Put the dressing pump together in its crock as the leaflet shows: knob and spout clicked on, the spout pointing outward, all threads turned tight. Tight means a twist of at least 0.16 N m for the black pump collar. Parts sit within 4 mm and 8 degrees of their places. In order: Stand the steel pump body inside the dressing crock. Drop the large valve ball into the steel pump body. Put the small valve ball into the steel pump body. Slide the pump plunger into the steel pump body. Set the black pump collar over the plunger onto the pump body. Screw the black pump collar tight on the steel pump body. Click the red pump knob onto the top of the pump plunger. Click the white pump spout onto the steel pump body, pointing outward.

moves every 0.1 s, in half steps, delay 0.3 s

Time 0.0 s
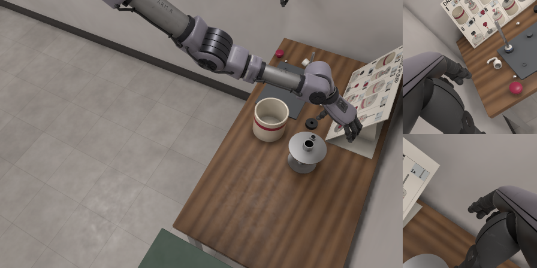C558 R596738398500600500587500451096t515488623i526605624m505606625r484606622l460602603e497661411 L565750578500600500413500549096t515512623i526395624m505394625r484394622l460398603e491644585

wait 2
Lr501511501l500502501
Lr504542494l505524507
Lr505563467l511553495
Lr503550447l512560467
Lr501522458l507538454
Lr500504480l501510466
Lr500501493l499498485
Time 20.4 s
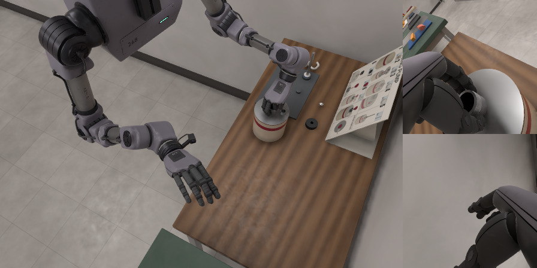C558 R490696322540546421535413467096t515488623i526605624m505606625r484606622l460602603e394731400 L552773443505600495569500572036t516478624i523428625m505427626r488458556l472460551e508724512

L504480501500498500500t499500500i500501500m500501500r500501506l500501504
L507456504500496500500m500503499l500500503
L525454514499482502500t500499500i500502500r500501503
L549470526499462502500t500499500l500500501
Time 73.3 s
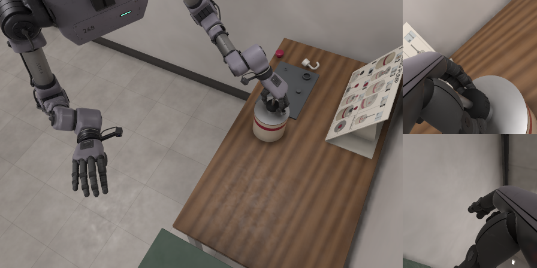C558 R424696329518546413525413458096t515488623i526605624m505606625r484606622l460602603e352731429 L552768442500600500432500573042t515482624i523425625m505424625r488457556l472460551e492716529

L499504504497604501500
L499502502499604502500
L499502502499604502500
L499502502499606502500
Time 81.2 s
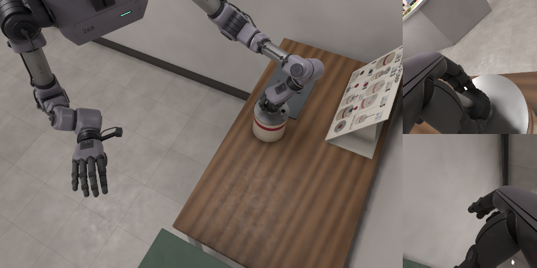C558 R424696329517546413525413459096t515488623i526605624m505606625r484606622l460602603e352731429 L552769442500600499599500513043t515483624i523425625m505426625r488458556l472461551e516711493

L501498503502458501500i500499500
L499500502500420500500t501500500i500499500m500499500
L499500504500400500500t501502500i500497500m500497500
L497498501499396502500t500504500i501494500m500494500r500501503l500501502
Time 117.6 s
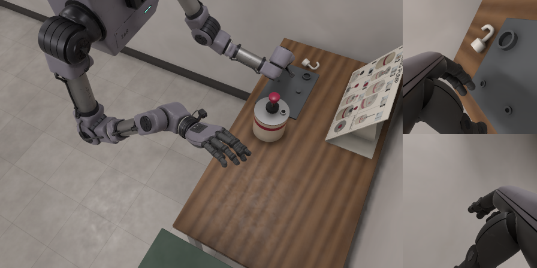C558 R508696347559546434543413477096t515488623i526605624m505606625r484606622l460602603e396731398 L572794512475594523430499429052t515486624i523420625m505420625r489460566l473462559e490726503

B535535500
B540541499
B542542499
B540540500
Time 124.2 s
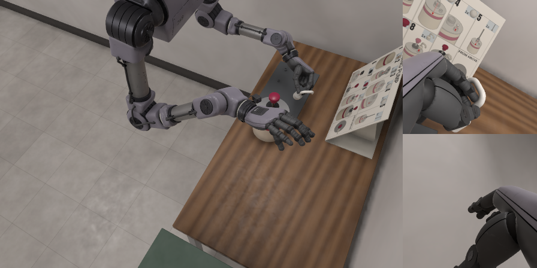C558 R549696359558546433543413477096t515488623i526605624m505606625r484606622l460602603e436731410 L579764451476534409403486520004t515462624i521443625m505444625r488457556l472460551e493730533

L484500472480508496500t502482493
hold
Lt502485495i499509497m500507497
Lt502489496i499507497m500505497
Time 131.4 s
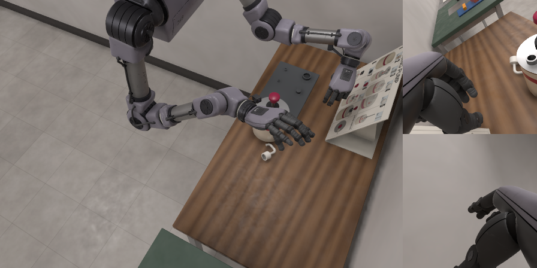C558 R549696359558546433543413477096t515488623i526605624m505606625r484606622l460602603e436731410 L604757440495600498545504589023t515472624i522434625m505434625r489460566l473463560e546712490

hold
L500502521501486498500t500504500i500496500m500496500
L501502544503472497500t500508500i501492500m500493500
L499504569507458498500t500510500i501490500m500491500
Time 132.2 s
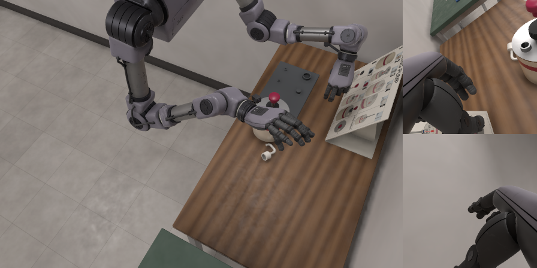C558 R549696359559546434543413477096t515488623i526605624m505606625r484606622l460602603e436731410 L605757450501600504528496596040t515481624i523426625m505426625r489460566l473463560e539719501

L504506583509448497500
L504506583508448496500
L504504583508448496500
L503504585509446497500
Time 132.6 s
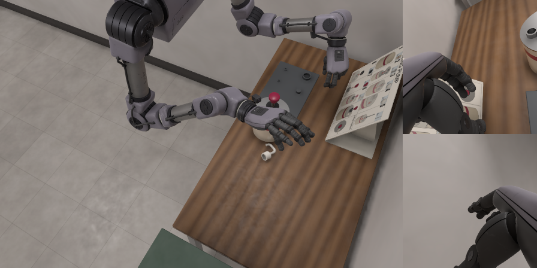C558 R549696359559546434543413477096t515488623i526605624m505606625r484606622l460602603e436731410 L606758468501599510488490599044t515483624i523424625m505424625r489460566l473463560e531725517

L504504583509446497500
L504504583508448496500
L504504583508448496500
L504504568508458496500
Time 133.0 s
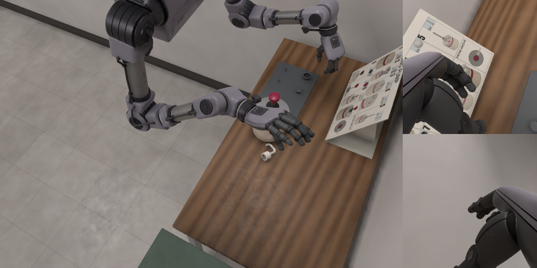C558 R549696359559546434543413477096t515488623i526605624m505606625r484606622l460602603e436731410 L606759486498599516451485586044t515483624i523424625m505424625r489460566l473463560e525727532

L503504551507468498500
L502502528504482499500
hold
hold
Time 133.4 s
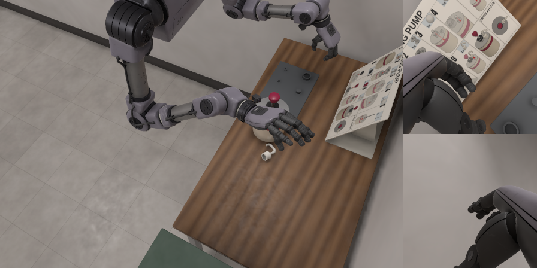C558 R549696359559546434543413477096t515488623i526605624m505606625r484606622l460602603e436731410 L607759502495598520425483564044t515483624i523424625m505424625r489460566l473463560e521725543

hold
B499499497
B497496490
B494491479
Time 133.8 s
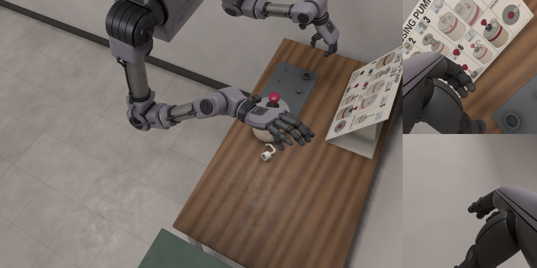C558 R549696359558546433543413477096t515488623i526605624m505606625r484606622l460602603e436731410 L607760505494598521422482560044t515483624i523424625m505424625r489460566l473463560e521725543

B490486466
B486482455
B483478446
B481475438
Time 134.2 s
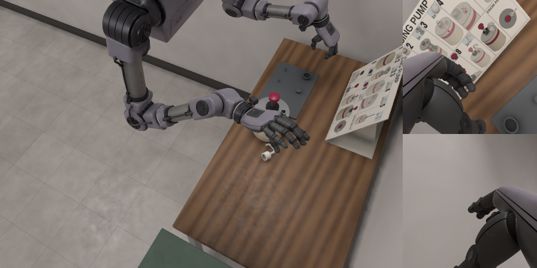C558 R541696354556546431541413475096t515488623i526605624m505606625r484606622l460602603e429731410 L606759497495598521424482563044t515483624i523424625m505424625r489460566l473463560e521725538

B479473432
B476471425
B475469421
B474468419
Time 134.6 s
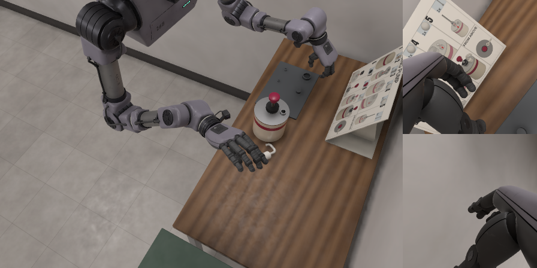C558 R509696338544546423537413468096t515488623i526605624m505606625r484606622l460602603e406731412 L596760469498598522436482575044t515483624i523424625m505424625r489460566l473463560e519725522

L497500501498500499500 B474468420
B475469422
B477471426
B479473431
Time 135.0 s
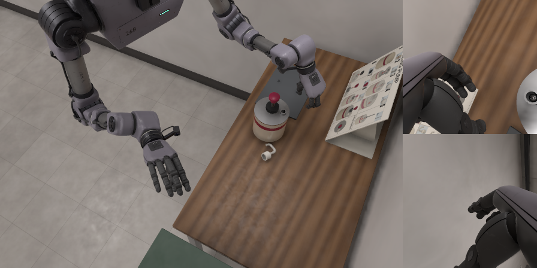C558 R460696326525546415529413461096t515488623i526605624m505606625r484606622l460602603e376730421 L575760432503598522455482587044t515483624i523424625m505424625r489460566l473463560e512725502

B480475437
B483479446
L502500501 B486482455
B490487466
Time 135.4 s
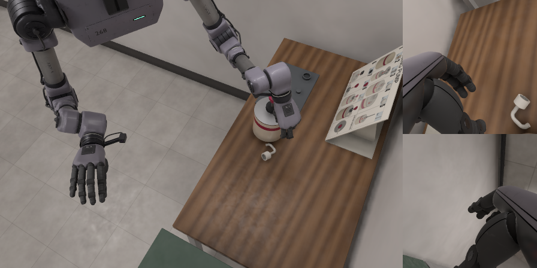C558 R413696324506546412519413455096t515488623i526605624m505606625r484606622l460602603e353730435 L549759404508598520475483595044t515483624i523424625m505424625r489460566l473463560e503725486

B493491477
B497495488
hold
hold
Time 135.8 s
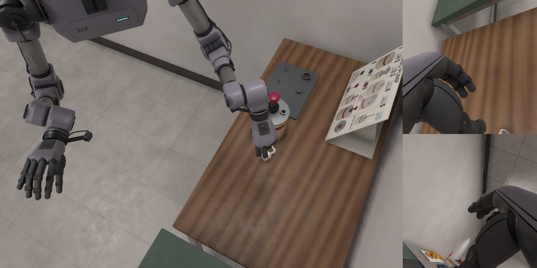C558 R387696328495546412514413453096t515488623i526605624m505606625r484606622l460602603e343731445 L531760391510598519487483598044t515483624i523424625m505424625r489460566l473463560e497725479

hold
hold
hold
hold
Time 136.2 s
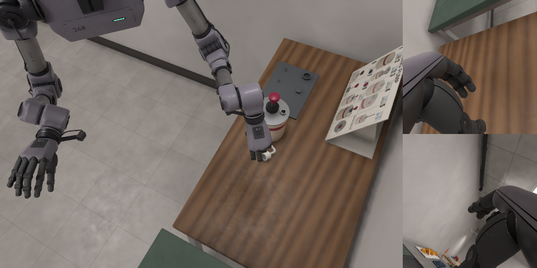C558 R385696329494546412513413453096t515488623i526605624m505606625r484606622l460602603e342731445 L530759389511598518488483598044t515483624i523424625m505424625r489460566l473463560e496725479

hold
R500502500 L500502500
R500510500e500510500 L500510500e500510500
R500522500e500524500 L500522500e500524500
R500536500e500536500 L500536500e500536500
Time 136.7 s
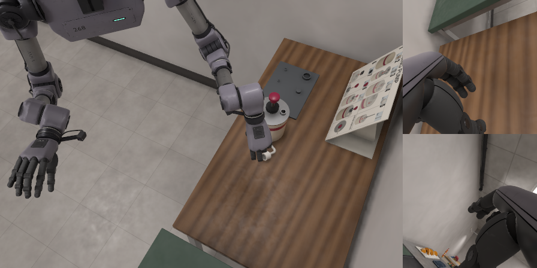C558 R385696329494546412513413453096t515488623i526605624m505606625r484606622l460602603e342731445 L530760390511598518488483598044t515483624i523424625m505424625r489460566l473463560e496725479

R500546500e501540504 L500548500e497542501
R500552500e500542506 L500552500e496544501
R500550500e501542504 L500548500e497544501
R500544500e499542502 L500544500e500544500
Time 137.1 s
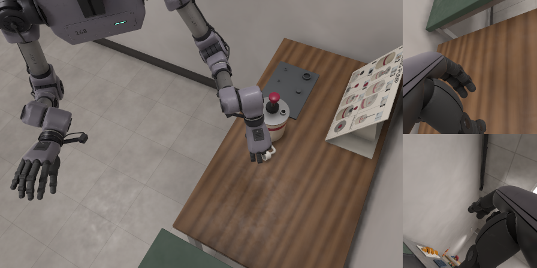C558 R385702329493546412513413453096t515488623i526605624m505606625r484606622l460602603e343737446 L530766389511598518488483598044t515483624i523424625m505424625r489460566l473463560e496732479

R500540500e500542500 L500540500e500542500
R500540500e500542500 L500540500e500542500
R500540500e501542498 L500538500e500542500
R500540500e501542498 L500540500e500542500
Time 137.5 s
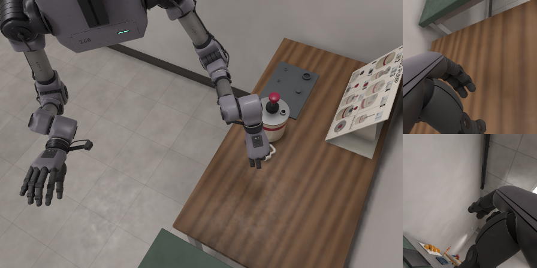C558 R385712329493546412513413453096t515488623i526605624m505606625r484606622l460602603e343746446 L530776390510598518488483598044t515483624i523424625m505424625r489460566l473463560e496741479

R500540500e500542500 L500542500e500542500
R500542500e500542500 L500544500e500542500
R500540500e499542497 L500540500e500542500
R500530500e498542493 L500528500e504540499
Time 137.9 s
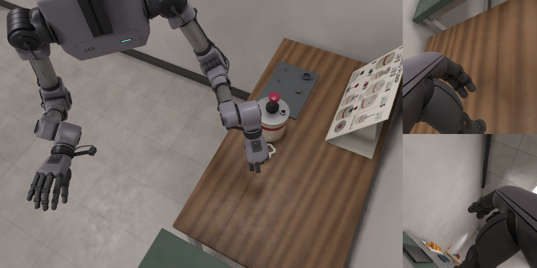C558 R385721329493546412513413453096t515488623i526605624m505606625r484606622l460602603e343755446 L530784390511598518488483598044t515483624i523424625m505424625r489460566l473463560e496750479

R500514500e498526493 L500514500e504524499
hold
hold
hold
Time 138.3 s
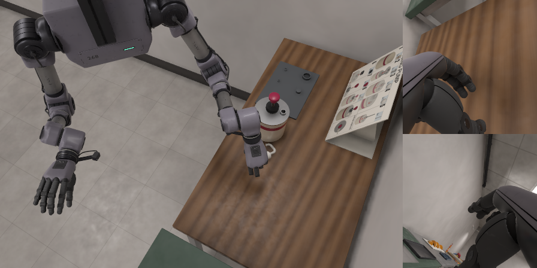C558 R385729329494546412513413453096t515488623i526605624m505606625r484606622l460602603e342763445 L530792390511598518488483598044t515483624i523424625m505424625r489460566l473463560e496758479

hold
L510500509501492498500
L520500517501484498500
L530502526501476496500
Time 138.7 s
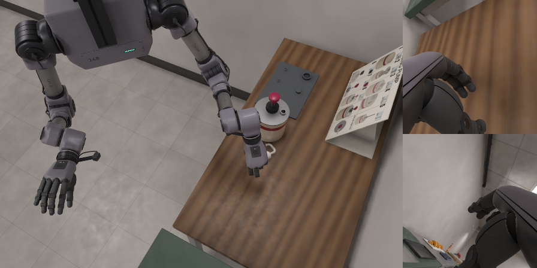C558 R385728329494546412513413453096t515488623i526605624m505606625r484606622l460602603e342763445 L530792390511598518488483598044t515483624i523424625m505424625r489460566l473463560e496757479

L536504532502472494500
L537502535502470494500
L537502535504470495500
L539502535504468495500
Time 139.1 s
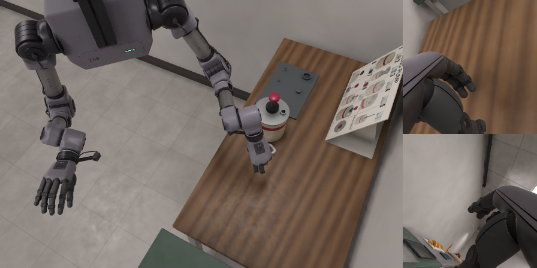C558 R385729329494546412513413453096t515488623i526605624m505606625r484606622l460602603e342763445 L535792395510597521472483594044t515483624i523424625m505424625r489460566l473463560e499756483

L538502533502470494500
L531502528501476496500
L523502522501482496500
L513502512501488498500
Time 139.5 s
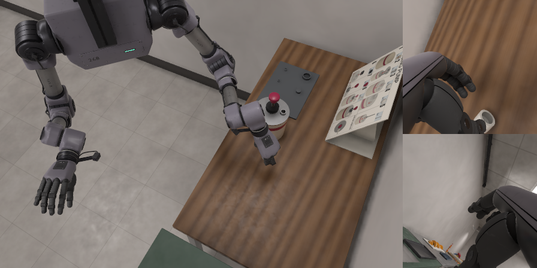C558 R385728329494546412513413453096t515488623i526605624m505606625r484606622l460602603e342763445 L543792402508597525451482585044t515483624i523424625m505424625r489460566l473463560e503753488

hold
hold
hold
L498514499500504500500
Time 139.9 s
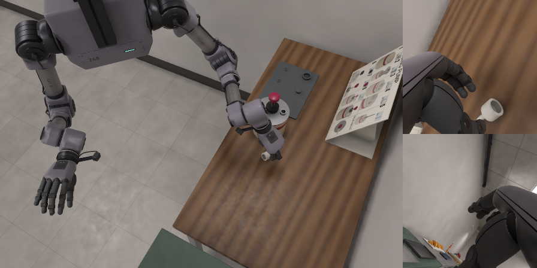C558 R385729329494546412513413453096t515488623i526605624m505606625r484606622l460602603e342763445 L547793405507596526443483580044t515483624i523424625m505424625r489460566l473463560e505752490

L496530501502506501500
L494538500502506501500
L494538500500504500500
L497536503
L500532506500502500500
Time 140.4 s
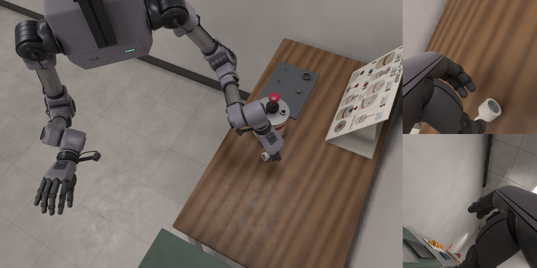C558 R385729329493546412513413453096t515488623i526605624m505606625r484606622l460602603e342763445 L546797405507596526445482582044t515483624i523424625m505424625r489460566l473463560e503753489

L502530507
L502528507
L502516507
L501506503
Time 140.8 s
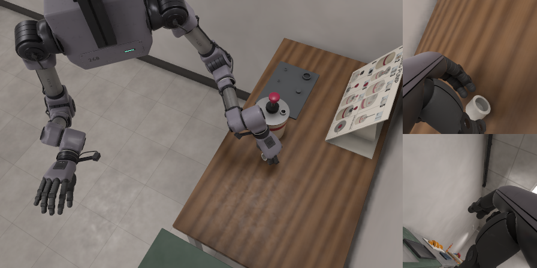C558 R385729329493546412513413453096t515488623i526605624m505606625r484606622l460602603e342763445 L546804406508596526447482583044t515483624i523424625m505424625r489460566l473463560e500755490

hold
hold
Lt500498500i500501500m500502500
Lt500495500i500505500m500505500
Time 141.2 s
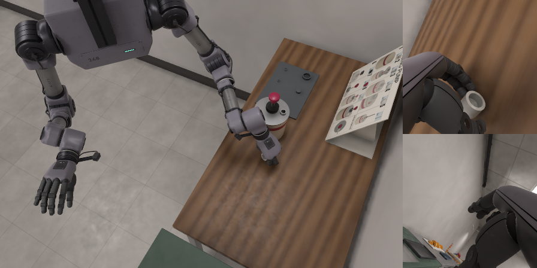C558 R385729329494546412513413453096t515488623i526605624m505606625r484606622l460602603e342763445 L546807407508596526447482583044t515483624i523424625m505424625r489460566l473463560e499755490

Lt500492500i499508500m500509500
Lt500490500i499510500m500505500
Lt500497500i500504500m500505500
Lt500503500i500504500m500501500
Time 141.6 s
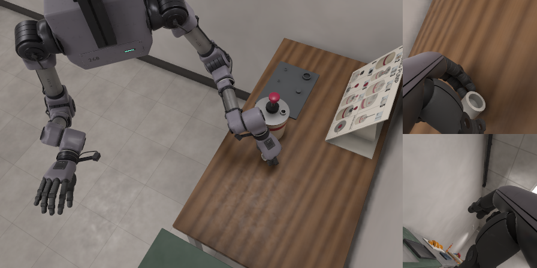C558 R385729329494546412513413453096t515488623i526605624m505606625r484606622l460602603e342763445 L546807407508596526447482583038t515480624i523427625m505427625r489460566l473463560e499755490

Lt501496499i500502500m500504499
Lt501487498i500504499m500505498r500500497l500500498
Lt502481496i500506498m500508497
Lr500500497l500500497
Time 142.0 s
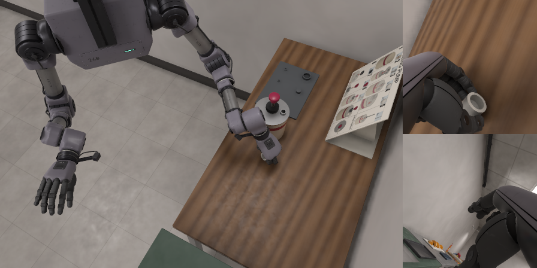C558 R385729329494546412513413453096t515488623i526605624m505606625r484606622l460602603e342763445 L546807407508596526447482583031t515478624i522433625m505432626r489460566l473463560e499755490

Lt501483496i499509498m500510497r500500497
Ll500500498
Lr500500497l500500498
Lr500499497l500500498
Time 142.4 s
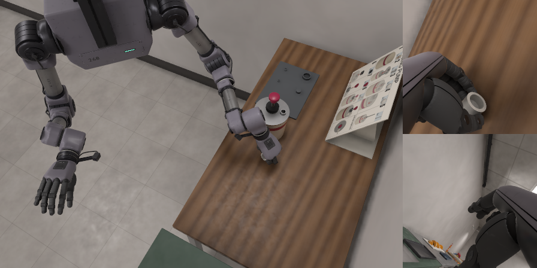C558 R385729329494546412513413453096t515488623i526605624m505606625r484606622l460602603e342763445 L546807407508596526447482583027t515475624i522433625m505432625r489460563l473463557e499755490

hold
Lm500509497r500499498l500499498
hold
L500498500500502500500r500499498l500499498
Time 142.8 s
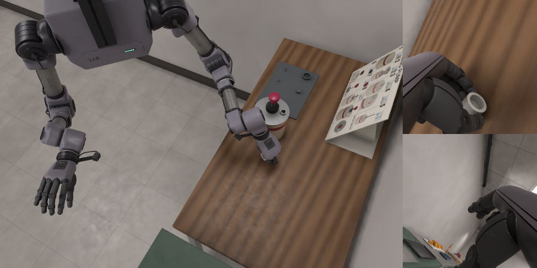C558 R385729329494546412513413453096t515488623i526605624m505606625r484606622l460602603e342763445 L546807407508596526447482583027t515475624i522434625m505433625r489460559l473463554e499755490

L499482496500514500500
L499468489500528500500
L501474484500544500500i499508498r500499499l500499499
L500492479500554500500
L498500479500560500500
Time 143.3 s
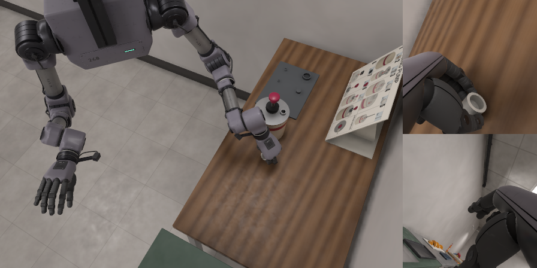C558 R385729329493546412513413453096t515488623i526605624m505606625r484606622l460602603e342763445 L546805406510596525453482586027t515475624i522434625m505433626r488458556l473462552e502754491

L499500477500560500500
L501500477499558502500
L501500477499560502500
L500500479500560500500
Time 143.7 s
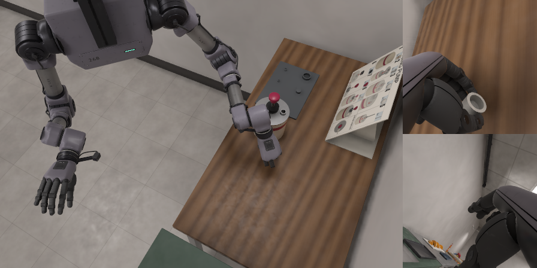C558 R385729329493546412513413453096t515488623i526605624m505606625r484606622l460602603e342763445 L546803401520596520490482598027t515475624i522434625m505433626r488457555l472461551e508750491

L500500479500558500500
L501500477499558502500
L501498477499558502500
L503498478500558500500
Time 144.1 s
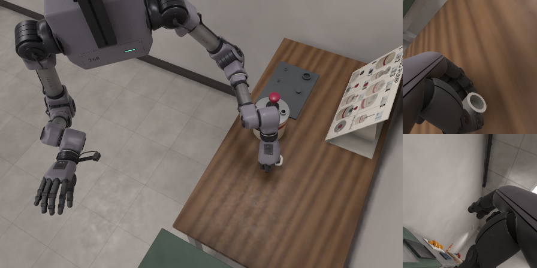C558 R385729329493546412513413453096t515488623i526605624m505606625r484606622l460602603e342763445 L546803396526596510533481593027t515475624i522434625m505433626r488457555l472461551e513748486

L502500480500560500500
L501500477500560500500
L501500477500560500500
L503500478500560500500
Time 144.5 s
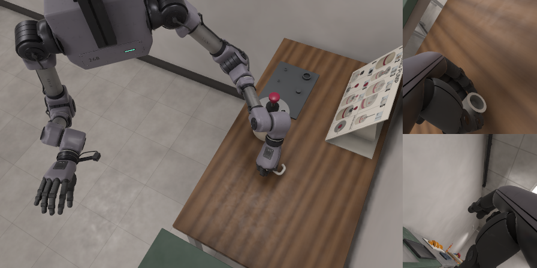C558 R385729329493546412513413453096t515488623i526605624m505606625r484606622l460602603e342763445 L547803391528596498568482571027t515475624i522434625m505433626r488457555l472461551e516746477

L503500478500560500500
L503500478502560501500
L503502478502556501500
L503514482500542500500
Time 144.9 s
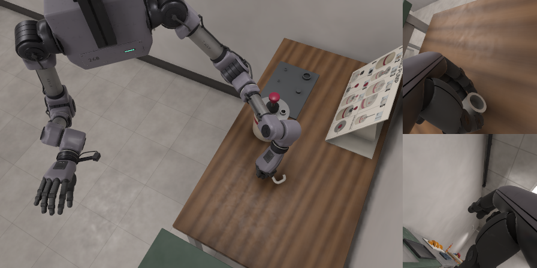C558 R385729329493546412513413453096t515488623i526605624m505606625r484606622l460602603e342763445 L547803386524596486592482535027t515475624i522434625m505433626r488457555l472461551e516745463

L501524490501528498500
L501520498501514498500
L499508497
hold
